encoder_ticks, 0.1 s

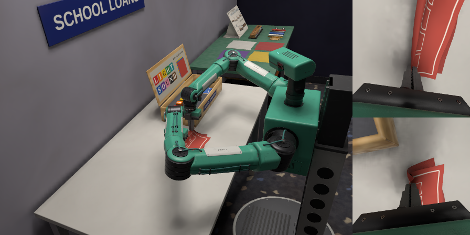R joints 110 20 -108 98 -72 77 -18, 561 -30 63, -1 0 -100, -100 0 1, 2. L joints 101 41 -96 107 98 -89 -24, 556 169 63, 0 1 -100, -100 0 0, 2. Torso joints 461. Base. Camera 14 1220 961, 39 -76 -52, -91 -42 -7
3305,2279,818,3160,1231,2927,1844,2,3199,2510,952,3262,3164,1036,1772,2,461,0,0,2048

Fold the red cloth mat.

3283,2269,809,3123,1217,2918,1819,3,3183,2496,941,3225,3146,1052,1748,3,461,0,0,2048
